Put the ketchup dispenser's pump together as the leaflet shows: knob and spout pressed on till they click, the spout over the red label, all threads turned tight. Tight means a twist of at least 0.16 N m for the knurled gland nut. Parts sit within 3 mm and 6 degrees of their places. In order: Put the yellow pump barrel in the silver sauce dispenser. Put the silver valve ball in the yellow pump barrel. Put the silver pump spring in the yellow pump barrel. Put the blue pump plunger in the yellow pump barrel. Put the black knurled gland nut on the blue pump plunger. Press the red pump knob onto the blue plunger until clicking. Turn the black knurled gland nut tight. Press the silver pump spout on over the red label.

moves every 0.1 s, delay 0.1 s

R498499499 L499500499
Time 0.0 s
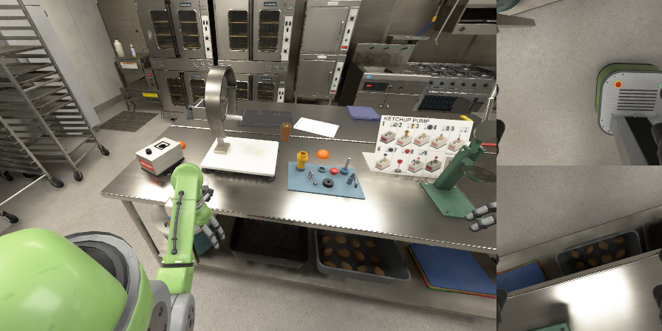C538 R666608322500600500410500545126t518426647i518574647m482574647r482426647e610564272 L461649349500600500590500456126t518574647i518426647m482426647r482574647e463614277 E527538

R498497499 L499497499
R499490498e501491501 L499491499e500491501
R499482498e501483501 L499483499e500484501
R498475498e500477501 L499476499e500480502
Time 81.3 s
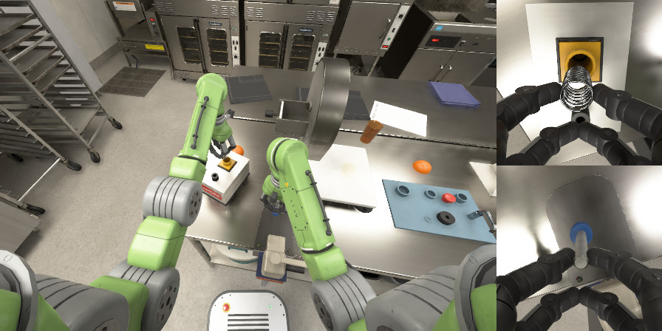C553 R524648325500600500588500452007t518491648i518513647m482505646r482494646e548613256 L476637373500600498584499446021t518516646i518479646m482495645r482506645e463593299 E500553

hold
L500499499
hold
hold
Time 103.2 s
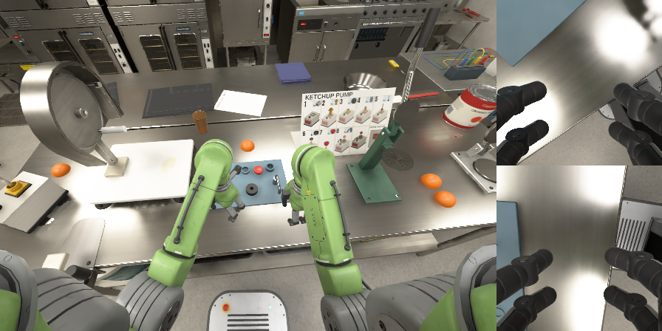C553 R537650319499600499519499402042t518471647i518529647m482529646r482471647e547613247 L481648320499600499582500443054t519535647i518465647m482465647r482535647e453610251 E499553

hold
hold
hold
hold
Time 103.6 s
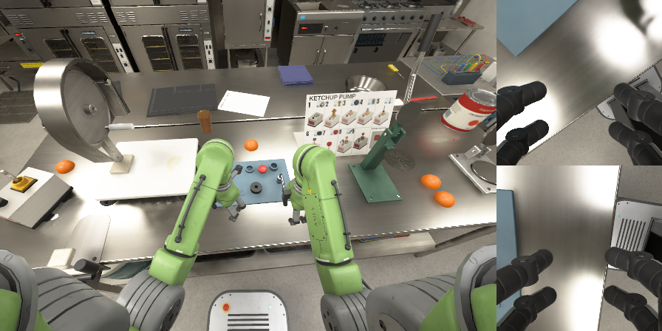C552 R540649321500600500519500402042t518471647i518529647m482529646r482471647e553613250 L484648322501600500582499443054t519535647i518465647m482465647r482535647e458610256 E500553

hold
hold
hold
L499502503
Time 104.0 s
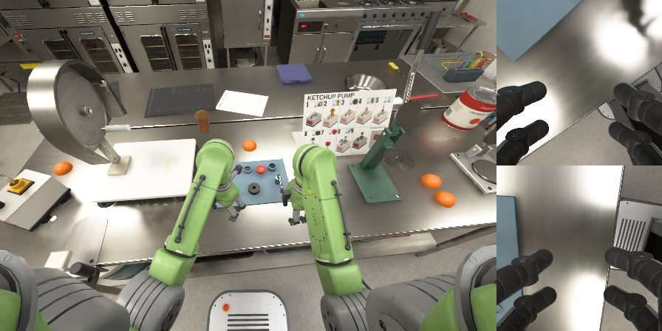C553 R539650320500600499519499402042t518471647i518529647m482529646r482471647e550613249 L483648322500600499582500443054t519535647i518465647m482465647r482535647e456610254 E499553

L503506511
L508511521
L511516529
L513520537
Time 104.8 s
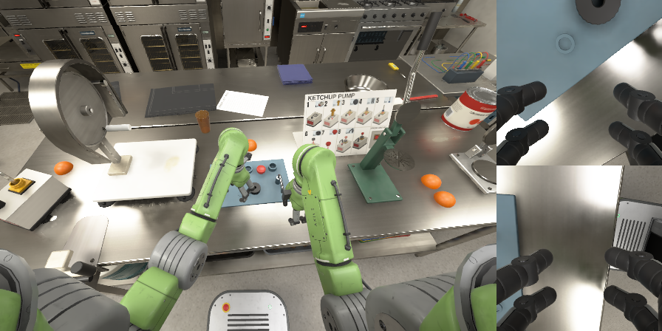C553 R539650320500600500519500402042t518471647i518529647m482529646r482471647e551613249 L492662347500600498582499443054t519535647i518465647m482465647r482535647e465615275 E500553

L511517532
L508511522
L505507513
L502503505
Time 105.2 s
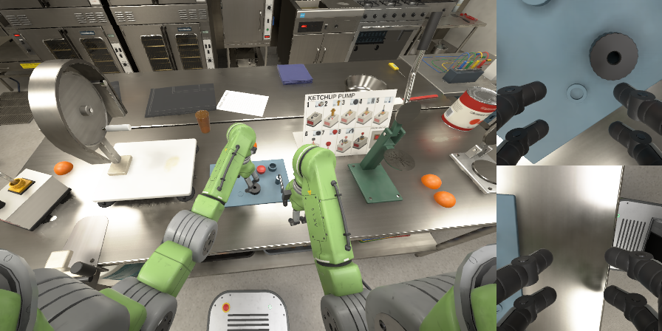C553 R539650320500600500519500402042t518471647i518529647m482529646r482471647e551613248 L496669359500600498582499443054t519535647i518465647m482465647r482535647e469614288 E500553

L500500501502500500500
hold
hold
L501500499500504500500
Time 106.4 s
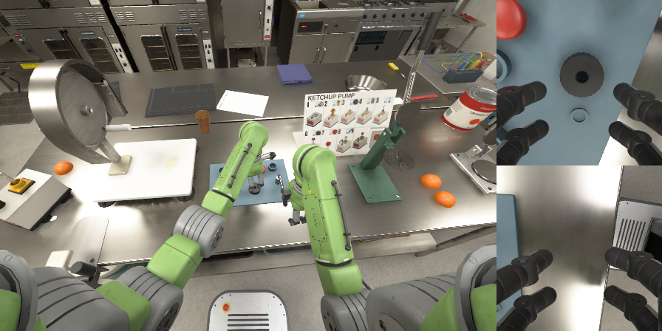C553 R539650320500600500519500402042t518471647i518529647m482529646r482471647e551613249 L506667361500600500528500404054t519535647i518465647m482465647r482535647e474614291 E500553

L506506499500514499500
L503503499500507499500
hold
hold
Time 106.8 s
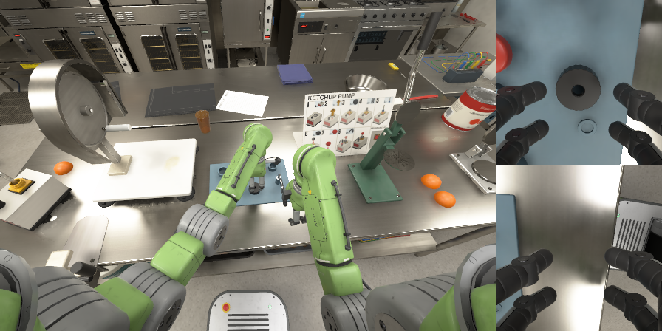C553 R539650320500600500519500402042t518471647i518529647m482529646r482471647e551613249 L508669361500600500509500400054t519535647i518465647m482465647r482535647e475615292 E500553

L499500499
L499501499
L499504499
L499510499
L498517499
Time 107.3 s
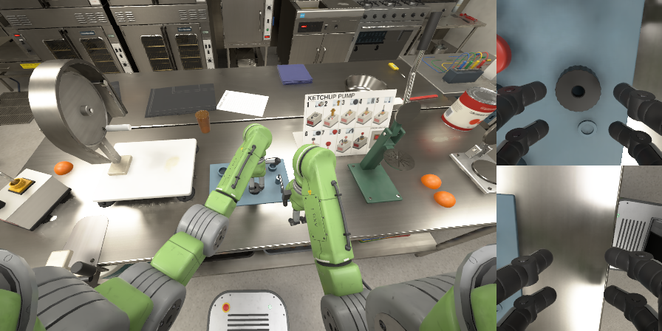C553 R539650320500600500519500402042t518471647i518529647m482529646r482471647e551613249 L508670361500600500510500400054t519535647i518465647m482465647r482535647e475615292 E500553

L498521499
L499521499
L500518499
L499513499
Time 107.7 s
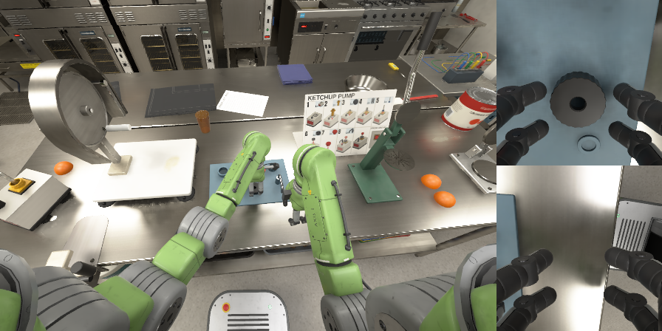C553 R539650320500600500519500402042t518471647i518529647m482529646r482471647e551613249 L508679361500600499510499400054t519535647i518465647m482465647r482535647e475618291 E500553

L499507499e500506500
L499503499
hold
hold
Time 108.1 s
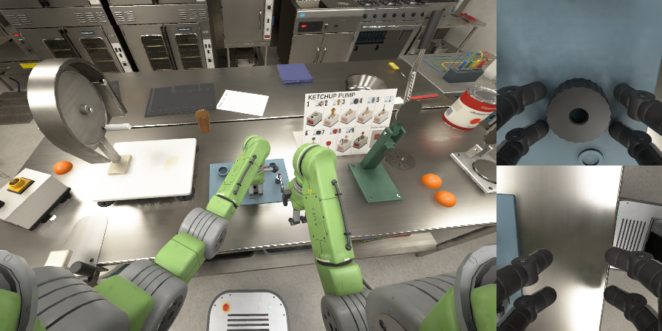C553 R539649320500600500519500402042t518471647i518529647m482529646r482471647e551612249 L508682361500600500510500400054t519535647i518465647m482466647r482535647e475619291 E500553

hold
Lt500495500i500505500m500505500r500495500
hold
Lt500495500i500505500m500505500r500494500
Lt500495500i500505500m500505500r500494500
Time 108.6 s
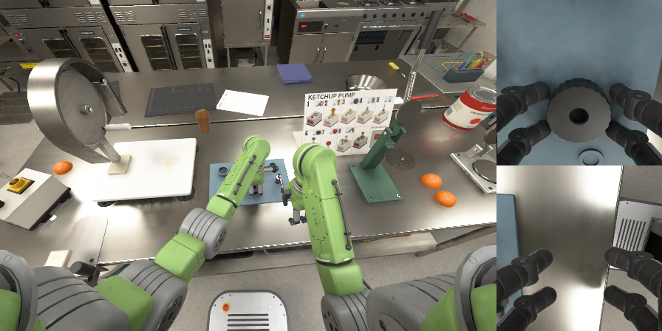C553 R539649320500600500519500402042t518471647i518529647m482529646r482471647e551612249 L508682361500600500510500400047t519531647i518469647m482469647r482531647e475619291 E500553

Lt500495500i500505500m500505500r500494500
Lt500495500i500505500m500506500r500494500
Lt499500500i500501500m500506500r500494500
Lm500501500r500494500
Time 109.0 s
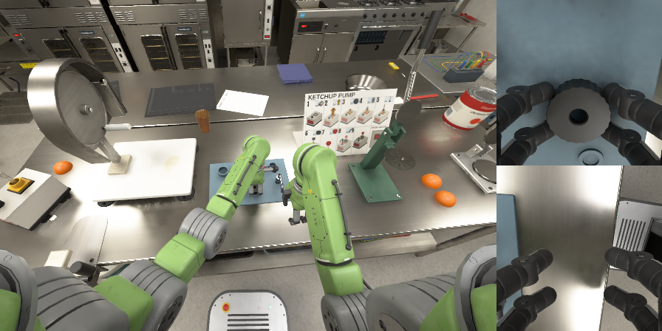C553 R539649320500600500519500402042t518471647i518529647m482529646r482471647e551612249 L508682361500600500510500400039t519527647i518472647m482473647r482525647e475619291 E500553

Lt500494498i500509497m500508497r500492497
Lt500483495i500522493m500522493r500479492
Lt500477492i500531488m500530488r500470487
Lt500481494i500528490m500527490r500473489
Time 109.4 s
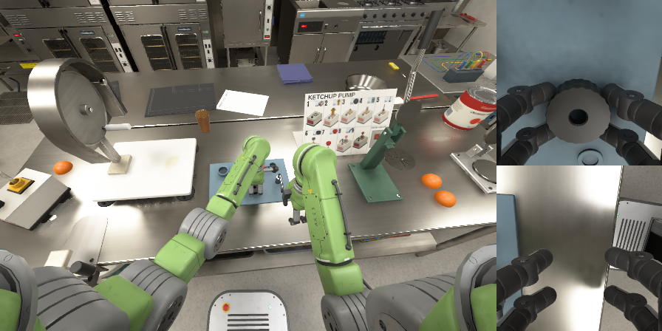C553 R539649320500600500519500402042t518471647i518529647m482529646r482471647e551612249 L508682361500600500510500400036t519525646i518474646m482475646r482523646e475619291 E500553

L500497499t500481493
L500494499i500528489m500527489r500473488
L498490497t499481493i500529489m500528489r500472488
L495486494
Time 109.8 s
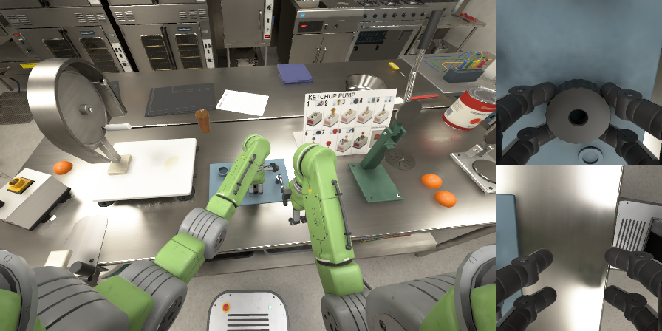C553 R539649320500600500519500402042t518471647i518529647m482529646r482471647e551612249 L508681361500600500510500400034t519524646i518474646m482476646r482522646e475619291 E500553

L490484487t499480493i500531488m500529488r500471488
L483485479t499478492i500533487m500531487r500469486
R498500502 L477485471t499476490i500536484m500534484r500466483
R495501507 L472484464t499475489i500537483m500535483r500465482
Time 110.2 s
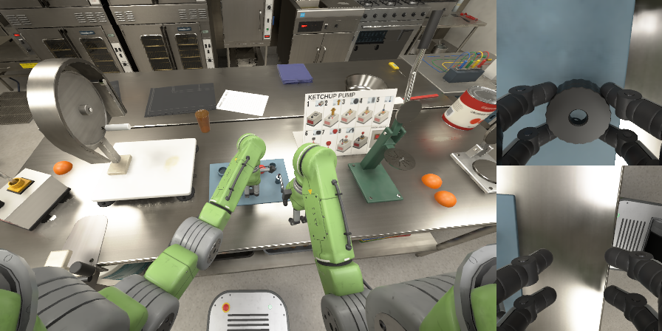C553 R539649320500600499519499402042t518471647i518529647m482529646r482471647e551612249 L503674354500600500510500400034t519524646i518475646m482476646r482522646e471620285 E500553

R490504515500501500500 L470480462
R485507526500503500500 L470474463e482499468
R480508536501503500500 L470471464e484492469
R476508544501503500500 L471471464
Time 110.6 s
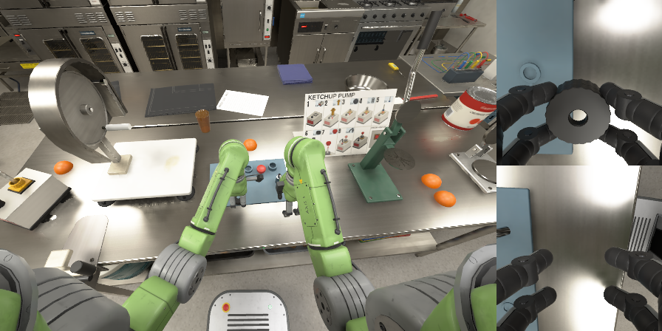C553 R534652330500600499516499401042t518471647i518529647m482529646r482471647e549614257 L490664339501600501510501400033t519523646i518475646m482477646r482521646e463622271 E500553

R474506547501504500500 L472474465
R473503548502504500500 L474478467e486480468
R473501547502504501500 L478483473e490483475
R474502546502504501500e484486542 L485489480e496493490
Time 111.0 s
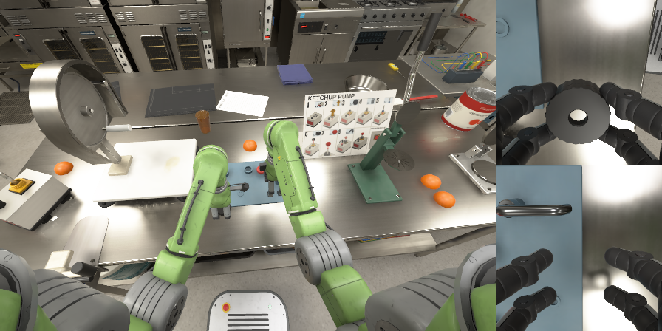C553 R523656350501600498511498401042t518471647i518529647m482529646r482471647e543616278 L479655324501600501510501400033t519523646i518475646m482477646r482521646e456618255 E500553

R475506546502504501500 L492494488e497495492
R475512546502504501500 L497497495i501536483m501535483r501466483
R477518542502504501500
R480519538503503501500
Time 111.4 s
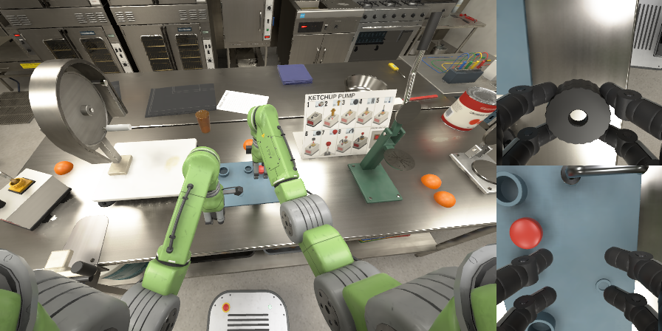C553 R512659370501600497505497400042t518471647i518529647m482529646r482471647e535610297 L476652320500600500510500400033t520523646i518475646m482477646r482521646e455614250 E500553

R483518530503502501500 Li501537483m501535483r501466483
R488513521503502501500 Li501537483m501535483r501466483
R493507512 Li501536483m501535483r501466483
Li501536483m501535483r501466483
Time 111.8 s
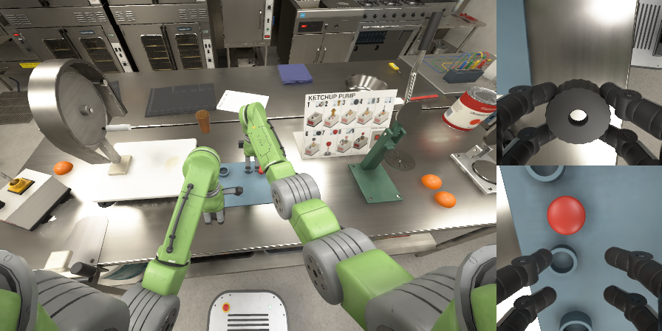C553 R505667382501600499502499400042t518471647i518529647m482529646r482471647e530605309 L476652319500600500510500400033t520523646i518475646m482477646r482522646e455614249 E500553

R500500499 Li501536483m501535483r501466483
Li501537483m501535484r501466484
Li502537483m502535484r502466484
Li502537483m502535483r502466484
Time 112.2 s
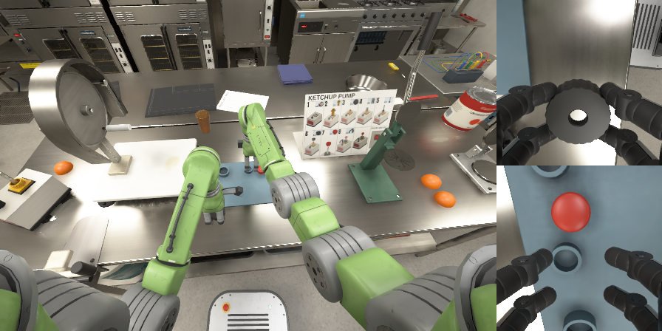C553 R505667383500600500502500400042t518471647i518529647m482529646r482471647e530605310 L476652320500600500510500400033t520523646i518475646m482477646r482522646e455614250 E500553

Lt498476490i502536483m502535483r502466484
R501499500 L501500499i502536483m502535483r502466484
Li502537483m502535484r502466484
Li502537483m502535484r502466484
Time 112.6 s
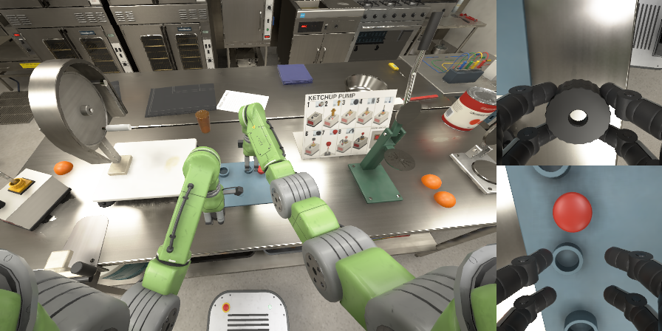C553 R505667383500600500502500400042t518471647i518529647m482529646r482471647e530605310 L476652320500600500510500400033t519523646i518475646m482476646r482522646e455614250 E500553

Li502537483m502535483r502466484
R501500499 Li502537483m502535483r502466484
R502500499 Li502537483m502535483r502466484
R507499499 Li502537483m502535483r502466484
R512499500 Li502537483m502535483r502466484
R518499501 Li502537483m502535483r502466484
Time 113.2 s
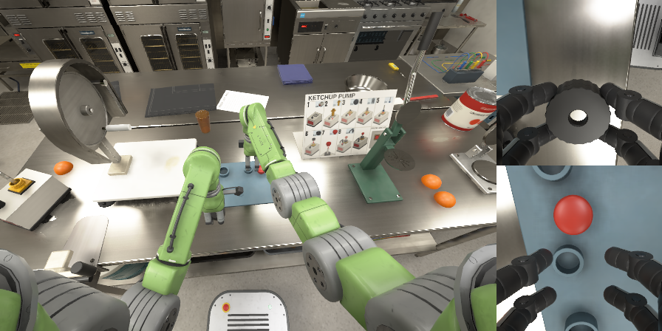C553 R506667383500600500502500400042t518471647i518529647m482529646r482471647e530605310 L476652320500600500510500400033t519523646i518475646m482476646r482522646e455614250 E500553

R522499502 Li502537483m502535483r502466484
R519499501 Li502537483m502535483r502466484
R515499501 Li502537483m502535483r502466484
R508499500 Li502537483m502535483r502466484
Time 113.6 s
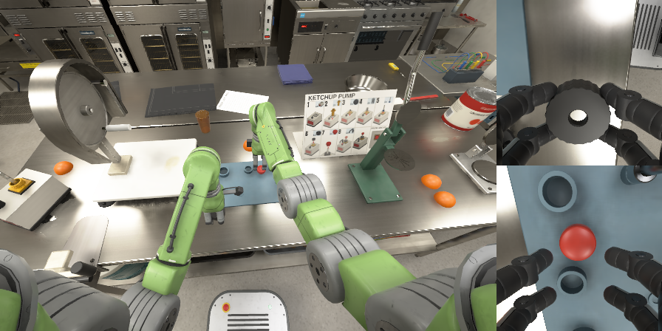C553 R514667385500600500502500400042t518471647i518529647m482529646r482471647e534606310 L476652320500600500510500400033t519523646i518475646m482476646r482522646e455614250 E500553

Li502537483m502535483r502466484
Li502537483m502535483r502466484
Li502537483m502535483r502466484
Li502537482m502535483r502466484
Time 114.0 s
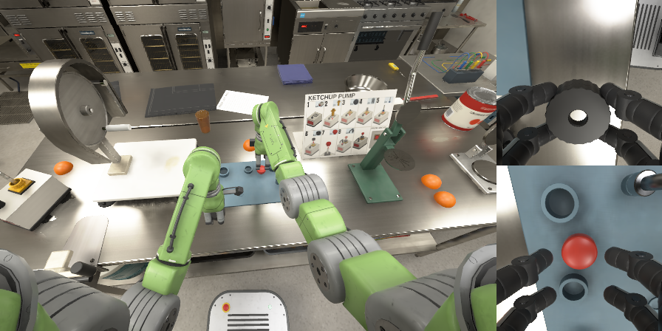C553 R516667385500600500502500400042t518471647i518529647m482529646r482471647e535606310 L476652320500600500510500400033t519523646i518475646m482476646r482522646e455614250 E500553

Li502537482m502535483r502466484
R501502499 Li502537482m503535483r503466484
R502507499 Li503537482m503535483r503466484
R502513499 Li503537482m503535483r503467484
R502519499 Li503537483m503535484r503467485
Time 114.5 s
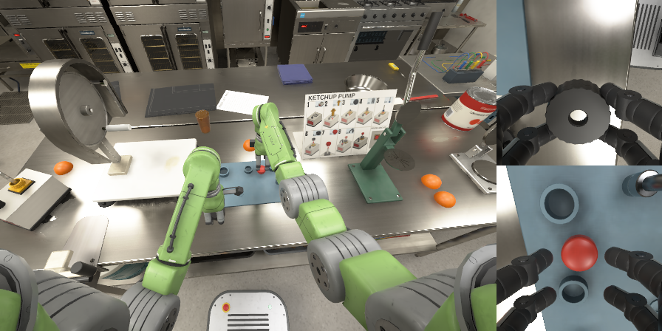C553 R516669385500600500502500400042t518471647i518529647m482529646r482471647e535606310 L476652320500600500510500400033t519524646i518475646m482476646r482522646e455614250 E500553

R501521498 Li503537482m503535483r503467484
R501520498 Li503537482m503535483r503466484
R500515499 Li503537482m503535483r503466484
R501510499 Li503537482m503535483r503467484
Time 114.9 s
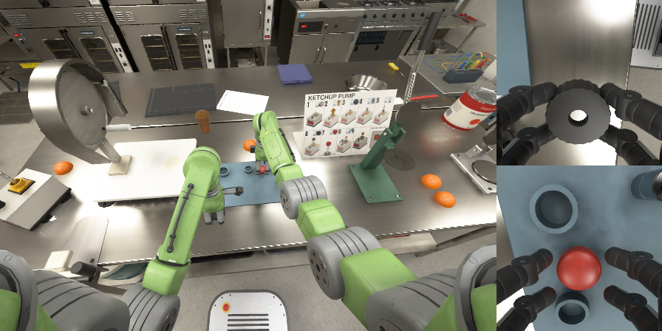C553 R516678385500600500502500400042t518471647i518529647m482529646r482471647e535608310 L476652320500600500510500400033t519524646i518475646m482476646r482522646e455614249 E500553

R500505498 Li503537483m503535484r503467485
R501502498 Li503537483m503535484r503467485
Li503537482m503535483r503466484
Li503537482m503535483r503466484
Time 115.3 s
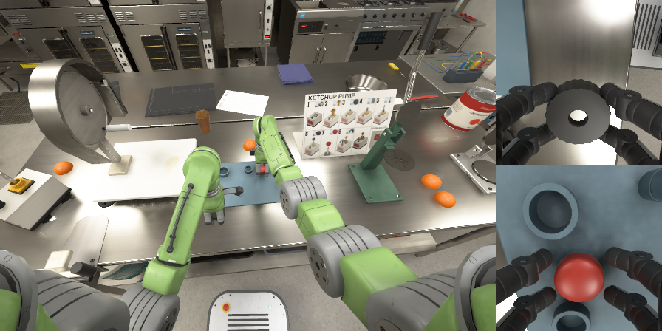C553 R517681385500600500502500400042t518471647i518529647m482529646r482471647e535609310 L476652320500600500510500400033t519524646i518475646m482476646r482522646e455614249 E500553

R500499499 Lt498475489i503537482m503535483r503466484
Rt500505500i500494500m500495500r500505500 Li503537482m503535483r503467484
Li503537483m503535484r503467485
Rt500506500i500494500r500505500 Li503537483m503535484r503467485
Rt500506500i500494500m500495500r500505500 Li503537483m503535484r503467485
Rt500505500i500494500m500495500r500505500 Li503537483m503535484r503467485
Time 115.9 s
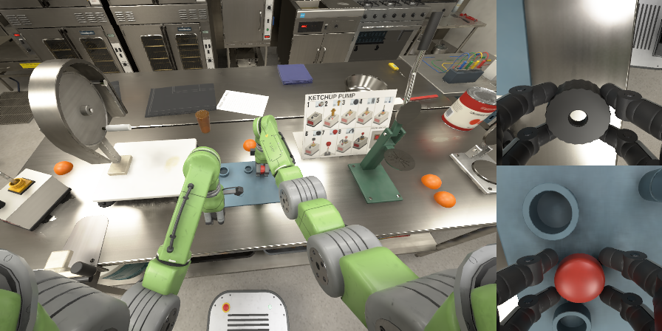C553 R517681385500600500502500400032t518476647i518524647m482525646r482476647e535609310 L476652320500600500510500400033t519524646i518475646m482476646r482522646e455614249 E500553

Rt500506500i500494500r500505500 Li503537483m503535484r503467485
Rt500506500i500494500m500495500r500505500 Li503537482m503535483r503467485
Rt500501499i500499499m500495500r500501499 Li503537482m503535483r503467485
Rt500506497i500490496m500492497r500509497 Li503537482m503535483r503467485
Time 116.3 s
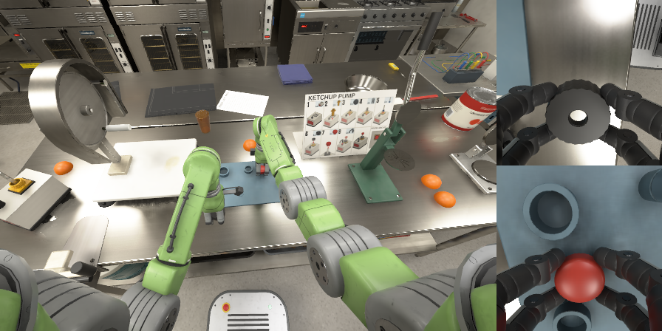C553 R517681385500600500502500400022t518482648i518520648m482521647r482480647e535609310 L476652320500600500510500400033t519524646i518475646m482476646r482522646e455614250 E500553

Rt500516493i500476489m500479491r500522490 Li503537482m503535483r503467485
Rt500520492i500471487m500474488r500528488 Li503537482m503535483r503467485
Rt500519492i500475489m500476489r500525489 Li503537482m503535483r503467485
R500497499i500479491m500476489r500520491 L500499499500498500500i503537482m503535483r503467485
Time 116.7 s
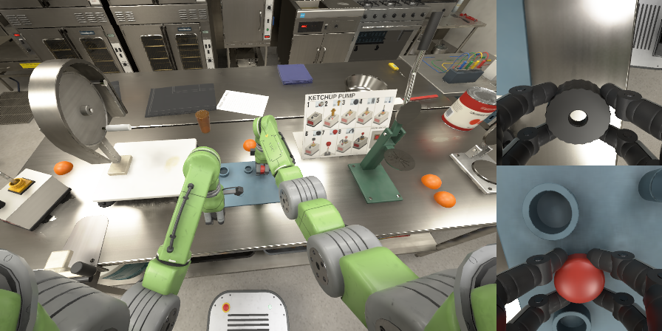C553 R517681385500600500502500400013t519484646i518513645m482518646r482486645e535609310 L476652320500600500510500400033t519524646i518475646m482476646r482522646e455614250 E500553

R500494498i500481491 L499499500500495500500i503537482m503535483r503467485
R501488498i500480491 L498498500500488500500i503537482m503535483r503467485
R502481497 L497497500501480500500i503537482m503535483r503467485e500499503
R503472494 L495497501501473500500i503537482m503535483r503467485
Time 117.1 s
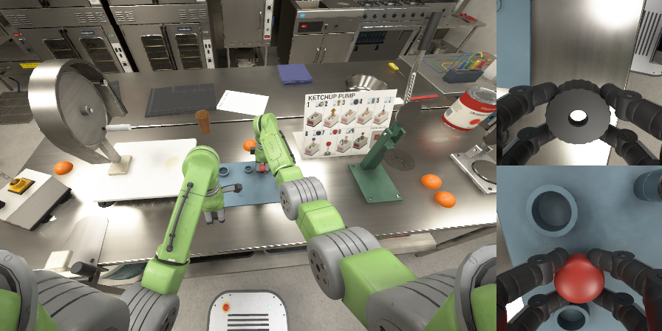C553 R517677385500600500502500400013t519485646i518514645m482517646r482485645e535609310 L475652320500600500523500403033t519524646i518475646m482476646r482522646e455613250 E500553

R504464490t499518492i500477490m500474488r500524490e501499497 L494496502500468500500i503537482m503535483r504467485e500498504
R507460484t499520490i500473487m500471485r500528487e501500498 L494495502500465500500i503537482m503535483r504467485e501499505
R512460478t499522488i500470484m500468483r500531484 L494496502500465501500i503537482m503535483r504467485
R516465470t499523488i500468483m500467482r500533483 L495497502500467501500i503537482m504535483r504467485
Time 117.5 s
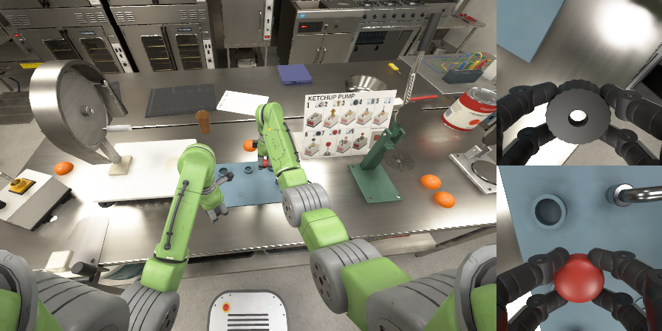C553 R519663380500600501502501400014t520485646i518515645m482517645r482483645e537610306 L472651321500600500566500425033t519524646i518475646m482476646r482522646e455614250 E500553

R519472462e505502488 L496497501500470500500i503537482m504535483r504467485e500501503
R521479457 L496496500501477500500i504537482m504535483r504467485
R523487454e507504481 L497497500501485500500i504537482m504535483r504467485e500503503
R525492452 L499499499500492500500i504537482m504535483r504467485
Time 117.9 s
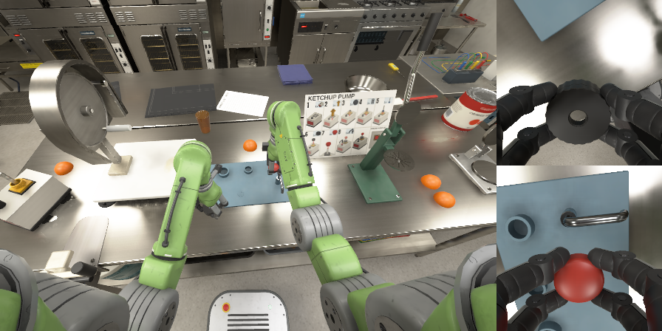C553 R528651363499600502502502400013t520486646i518515645m482516645r482483645e542614293 L470649322500600500591500458033t519524646i518475646m482476646r482522646e454612251 E500553

R525496451 Li504537482m504535483r504467485
R526499450498500499500 Li504537482m504535483r504467485
R525500451 L500499499i504537482m504535483r504467485
R524501454 Li504537482m504535483r504467485
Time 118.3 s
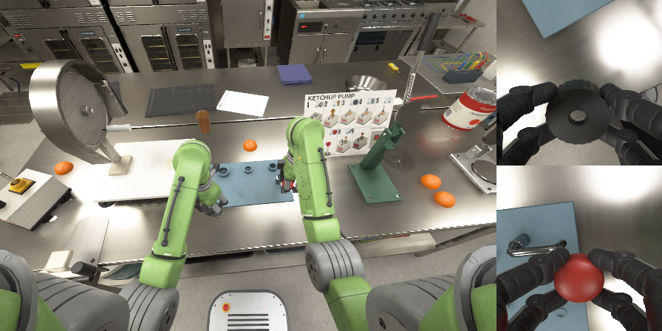C553 R539649343500600502502502400013t520486646i518515645m482516645r482483645e547616274 L470649323500600500592500462033t519524646i518475646m482476646r482522646e454612252 E500553

R521501459 Li504537482m504535483r504467485
R516501468 Li504537482m504535483r504467485
R511501479 Li504537482m504535483r504467485
R506501488t498522488i501468483m501468481r501534482 Li504537482m504535483r504467485
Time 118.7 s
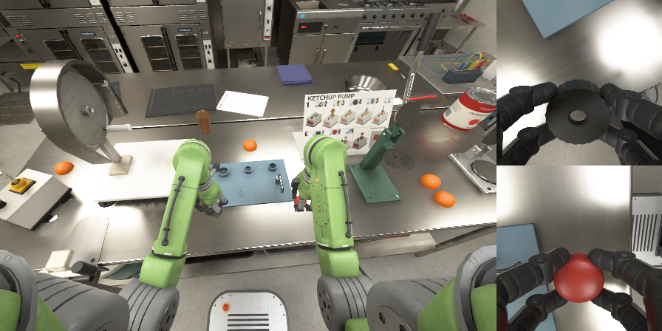C553 R547649328500600501502501400013t520486646i518515645m482516645r482483645e551616257 L470649323500600500592500461033t519524646i518475646m482476646r482522646e454612252 E500553

R502500495t498520490i501472486m501471484r501530485 Li504537482m504535483r504467485
Rt498515493i501478491m501477489r501524490 Li504537482m504535483r504467485
Ri502478491m501477489r502524490 Li504537482m504535483r504467485
Ri502478491m502477489r502524490 Li504537482m504535483r504467485
